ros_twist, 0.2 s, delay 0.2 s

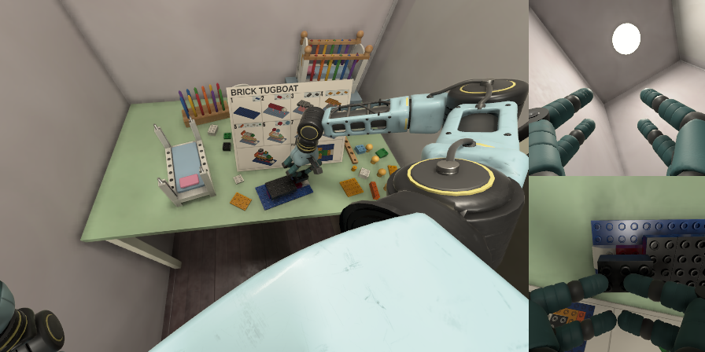R 366 -368 67, 0 0 -100, 22 97 0, 12, tips 19 -15 109, 19 14 109, -19 8 105, -19 -8 105. L 294 214 490, 14 -27 95, -2 -96 -27, 46, tips 19 31 131, 19 -32 131, -19 -31 131, -19 31 131. Base. Head -34 57. Camera 108 -40 659, 44 -31 -84, -57 -82 0

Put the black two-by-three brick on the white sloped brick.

right_twist: {linear: {x: 0.001, y: -0.001, z: -0.051}, angular: {x: 0.00, y: 0.00, z: 0.00}}
right_gripper: {position: 0.000}
right_thumb: {thumb_x: 0.000, thumb_y: 0.000, thumb_z: 0.000}
right_index: {index_x: 0.000, index_y: 0.000, index_z: 0.000}
right_middle: {middle_x: 0.000, middle_y: 0.000, middle_z: 0.000}
right_ring: {ring_x: 0.000, ring_y: 0.000, ring_z: 0.000}
left_twist: {linear: {x: 0.000, y: 0.000, z: 0.000}, angular: {x: 0.00, y: 0.00, z: 0.00}}
left_gripper: {position: 0.046}
left_thumb: {thumb_x: 0.000, thumb_y: 0.000, thumb_z: 0.000}
left_index: {index_x: 0.000, index_y: 0.000, index_z: 0.000}
left_middle: {middle_x: 0.000, middle_y: 0.000, middle_z: 0.000}
left_ring: {ring_x: 0.000, ring_y: 0.000, ring_z: 0.000}
cmd_vel: {linear: {x: 0.000, y: 0.000}, angular: {z: 0.00}}
head: {pan: 0.00, tilt: 0.00}
